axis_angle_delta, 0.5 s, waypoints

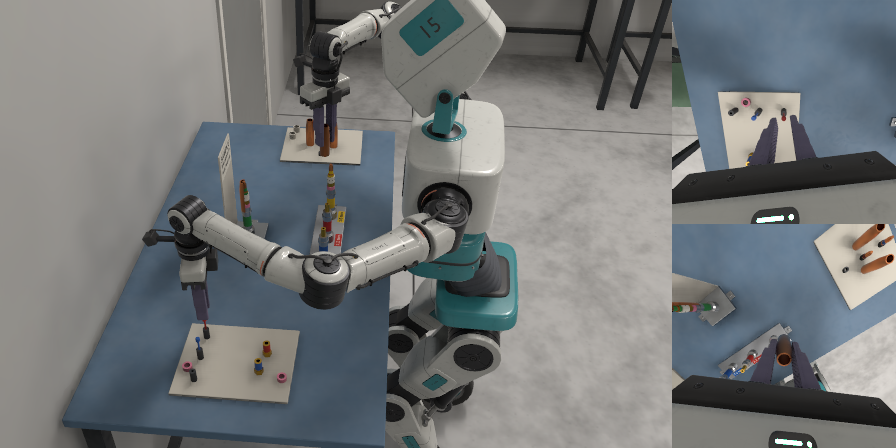R 374 -149 1067, 1 -1 -100, -61 -79 0, 26. L 539 387 938, 0 0 -100, 26 -97 0, 24. Base. Camera 78 1370 2008, 13 -77 -62, -98 -18 1

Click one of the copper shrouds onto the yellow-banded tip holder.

right position: -2.7 5.4 2.1; rotation: 0.02 0.02 1.00 27.3; gripper: 0.1
left position: 0.0 0.0 0.0; rotation: -0.83 -0.55 0.04 0.1
base: 0.0 0.0 0.0
